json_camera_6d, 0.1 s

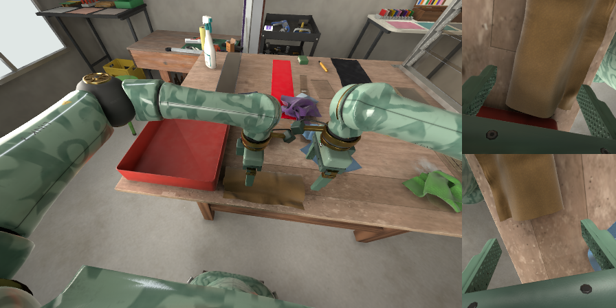R 232 46 444, 1 62 78, 16 -77 61, 93. L 60 44 491, 0 61 79, -14 78 -61, 93. Base. Head 8 52. Camera 490, 0 -62 -79
{"right": {"position": [0.232, 0.046, 0.444], "rotation": [-0.987, -0.122, 0.104, 0.160, -0.772, 0.615], "gripper": 0.093}, "left": {"position": [0.060, 0.044, 0.491], "rotation": [0.990, 0.109, -0.087, -0.140, 0.783, -0.607], "gripper": 0.093}, "base": [0.000, 0.000, 0.000], "head": [0.139, 0.906]}

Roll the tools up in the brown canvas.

{"right": {"position": [0.200, 0.050, 0.457], "rotation": [-0.990, -0.113, 0.089, 0.144, -0.775, 0.616], "gripper": 0.093}, "left": {"position": [0.054, 0.045, 0.493], "rotation": [0.989, 0.115, -0.095, -0.149, 0.781, -0.606], "gripper": 0.093}, "base": [0.000, 0.000, 0.000], "head": [0.140, 0.906]}
